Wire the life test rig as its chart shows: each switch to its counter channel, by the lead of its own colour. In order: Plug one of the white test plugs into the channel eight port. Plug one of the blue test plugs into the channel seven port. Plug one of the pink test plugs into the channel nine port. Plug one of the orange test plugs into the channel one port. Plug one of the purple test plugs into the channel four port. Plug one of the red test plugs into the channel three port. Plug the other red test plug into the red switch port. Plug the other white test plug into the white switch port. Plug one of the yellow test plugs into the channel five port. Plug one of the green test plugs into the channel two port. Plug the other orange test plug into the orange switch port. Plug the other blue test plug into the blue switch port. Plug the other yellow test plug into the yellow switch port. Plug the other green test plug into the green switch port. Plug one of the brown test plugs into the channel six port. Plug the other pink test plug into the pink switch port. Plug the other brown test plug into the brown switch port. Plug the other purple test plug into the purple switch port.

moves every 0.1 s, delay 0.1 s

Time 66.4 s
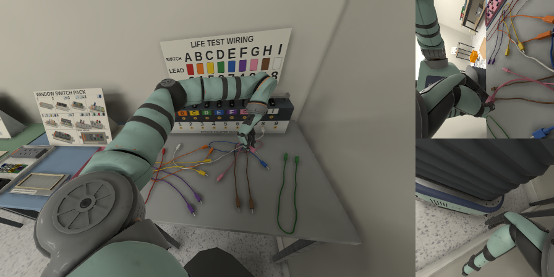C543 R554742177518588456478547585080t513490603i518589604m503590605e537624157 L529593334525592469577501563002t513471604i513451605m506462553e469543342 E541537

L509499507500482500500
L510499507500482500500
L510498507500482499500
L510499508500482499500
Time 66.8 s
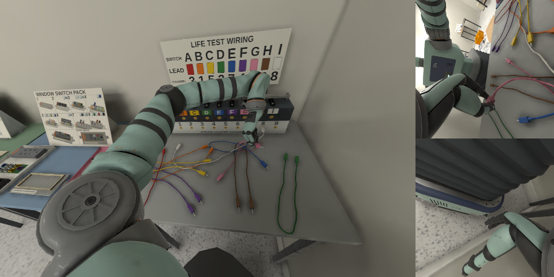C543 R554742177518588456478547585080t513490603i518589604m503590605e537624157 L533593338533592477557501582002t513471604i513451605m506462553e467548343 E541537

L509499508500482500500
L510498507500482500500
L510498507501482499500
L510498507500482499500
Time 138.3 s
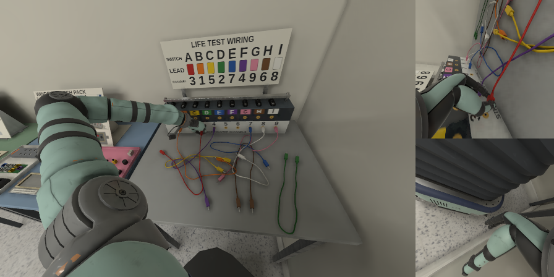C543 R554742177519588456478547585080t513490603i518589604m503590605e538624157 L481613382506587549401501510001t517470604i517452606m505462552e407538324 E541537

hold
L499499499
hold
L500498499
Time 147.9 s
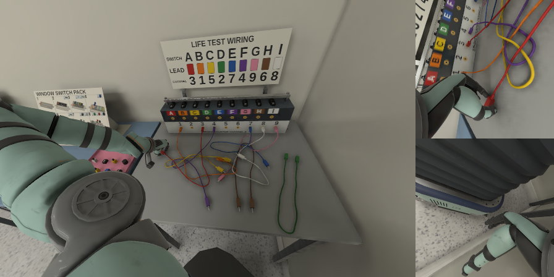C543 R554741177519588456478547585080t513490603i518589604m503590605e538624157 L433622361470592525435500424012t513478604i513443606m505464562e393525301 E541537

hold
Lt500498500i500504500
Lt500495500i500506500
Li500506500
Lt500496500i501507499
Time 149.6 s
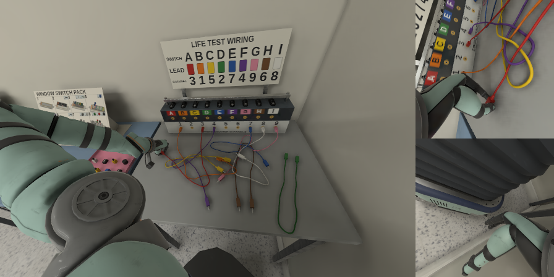C543 R554741177519588456478547585080t513490603i518589604m503590605e538624157 L433622361470592525435500424002t513472604i514452605m505463557e393525301 E541537

L500493500t501493498i501507498m500499498
L500486500
L502478501500502500500t501492498i501508497m500500498
L503473503500506500500m500500498
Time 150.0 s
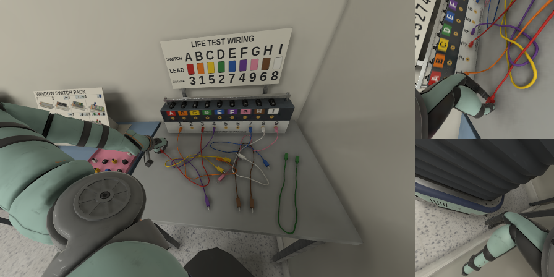C543 R554741177519588456478547585080t513490603i518589604m503590605e538624157 L433618361470592525435500424003t513472604i513452605m505462555e393524300 E541537

L504475507500511500500
L506480510500515500500
L507484513500518500500t501491497i501508497
L506485514500518500500t501489497i502510497
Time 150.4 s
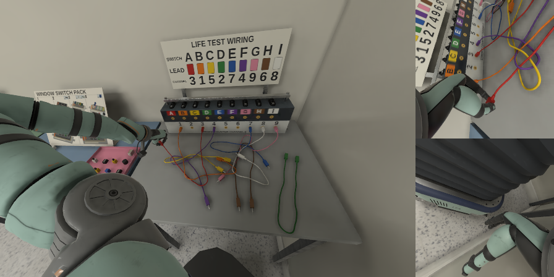C543 R554741177519588456478547585080t513490603i518589604m503590605e538624157 L435609365475592530422499438002t513472604i513452605m506463553e395517297 E541537

L506485513500518500500t501487496i502512496
L507485513500518500500t502486495i503514494
L507485513500517499500t502484495i503516493
L507485512500517499500t502483494i503518492
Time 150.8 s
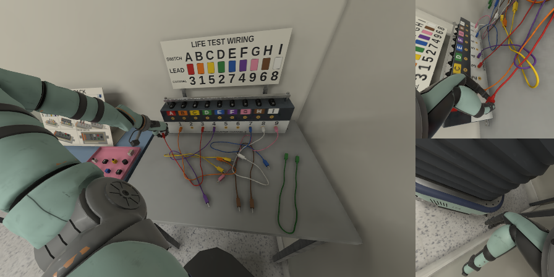C543 R554741177519588456478547585080t513490603i518589604m503590605e538624157 L438603372484592536408499461001t513471604i515452605m506463553e403510301 E541537

L506485512501518500500
L506486512500518500500
L507486513500518500500
L507487514500517500500
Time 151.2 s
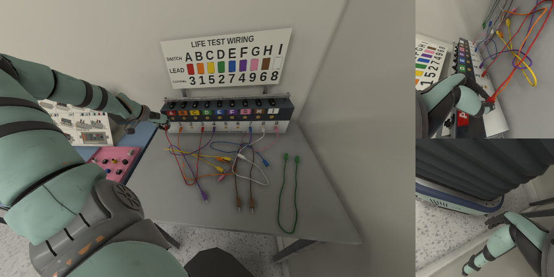C543 R554741177519588456478547585080t513490603i518589604m503590605e538624157 L441597378495592539401499488001t513471604i513453605m506463553e408508306 E541537

L506492514500514500500
L504498514500511499500
L503502512500507499500
L502504509
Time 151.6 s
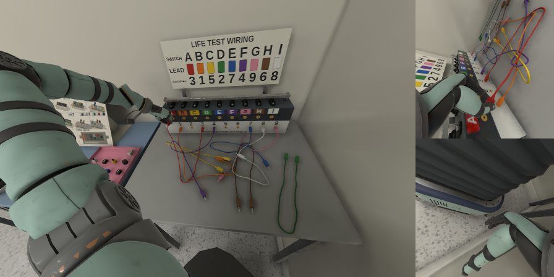C543 R554741177519588456478547585080t513490603i518589604m503590605e538624157 L444595384503592538400500508001t513471604i513453605m506463553e408514311 E541537

L501503505501500500500t502485494i503514494
L501502502t502487495i502512495
Lt501493498i501507498
Li500508497
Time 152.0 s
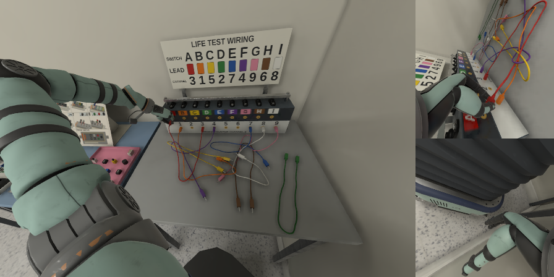C543 R554741177519588456478547585080t513490603i518589604m503590605e538624157 L444598387504592539400500509001t514471604i514452605m506463553e407518314 E541537

L500498499
hold
hold
hold
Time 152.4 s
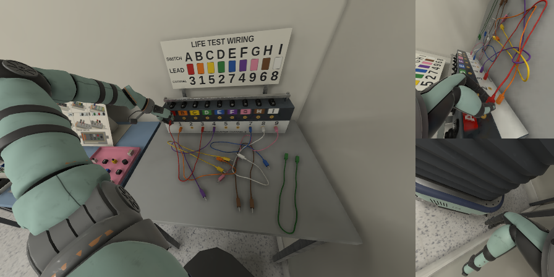C543 R554741177519588456478547585080t513490603i518589604m503590605e538624157 L444598387504592539400500509002t514472604i513452605m506463553e407518314 E541537

hold
hold
hold
hold
L500498499
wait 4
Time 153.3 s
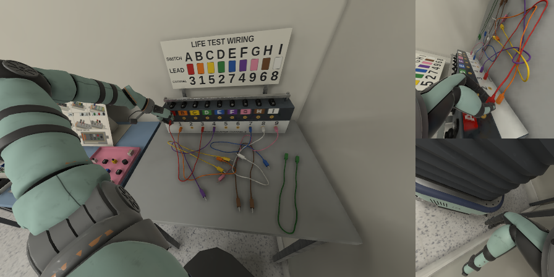C543 R554741177519588456478547585080t513490603i518589604m503590605e538624157 L444598387504592539400500509002t514472604i513452605m506463553e407518314 E541537

hold
L501498501497503501500
L501498503494506501500
L500498503494505501500
L500498502496503501500t500491497
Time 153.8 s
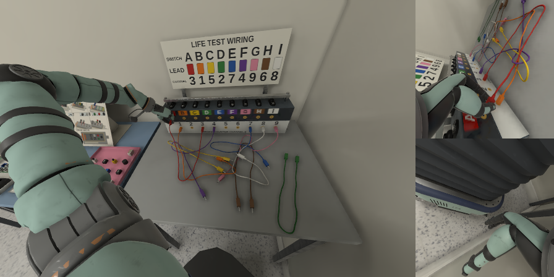C543 R554741177519588456478547585080t513490603i518589604m503590605e538624157 L445598388505594535401500513002t514472604i513452605m506463553e407521316 E541537

L500497501t500492498i501507498
L500497502
L501498502
L501498502i501508497
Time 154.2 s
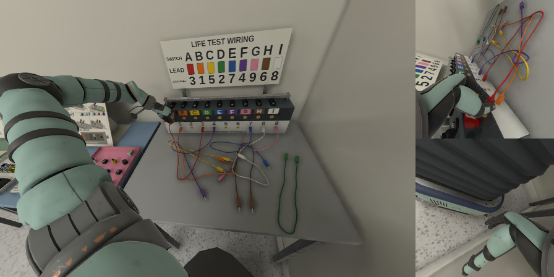C543 R554741177519588456478547585080t513490603i518589604m503590605e538624157 L445597389505595531401500516002t514472604i513451605m506463553e406525317 E541537

L500498501
hold
Lt500491497i502510497
Lt500489496i502512496
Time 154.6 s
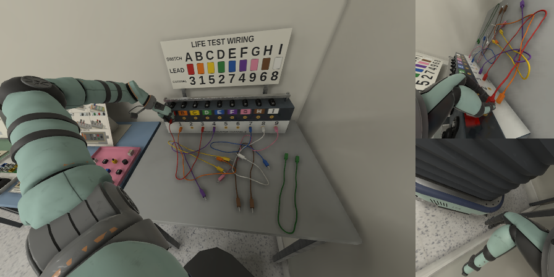C543 R554741177519588456478547585080t513490603i518589604m503590605e538624157 L445597390505595531401500516002t514472604i513452605m506463553e406526318 E541537

Lt500487495i502514494
Lt500482493i503519491
L500498500501501500500t502471485i506529483m500500501
L499498501t504464479i508534477
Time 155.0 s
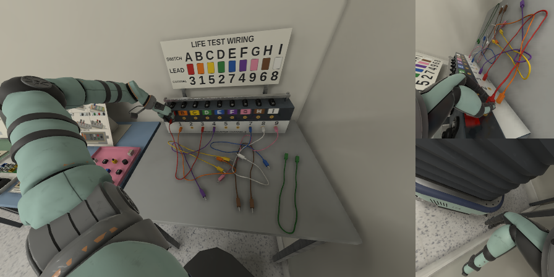C543 R554741177519588456478547585080t513490603i518589604m503590605e538624157 L445598390505595531401500516001t514471604i514452605m506463553e406526318 E541537

L499499504t503467482i506532480m500499500
L499499507501500500500t504465479i508535476
L499499508m500500499
L499499509
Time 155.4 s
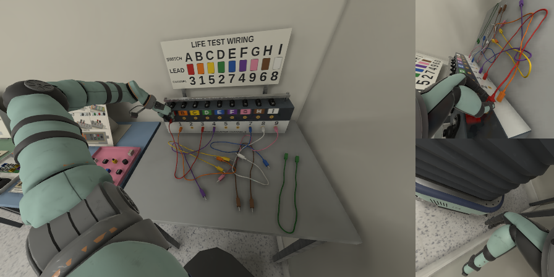C543 R554742177519588456478547585080t513490603i518589604m503590605e538624157 L444598392505595532401500517000t514470604i514452605m506462553e405529319 E541537

L499500511
L499500512
L498501510
L498500507
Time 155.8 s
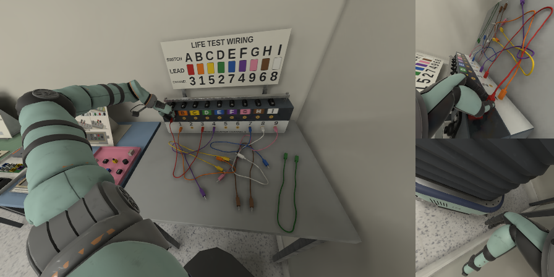C543 R554742178518588456478547585080t513490603i518589604m503590605e537624158 L444598395506595531401500517000t516469603i514452605m506462553e404535321 E541537

L499499503
L501499501
L501499501
hold
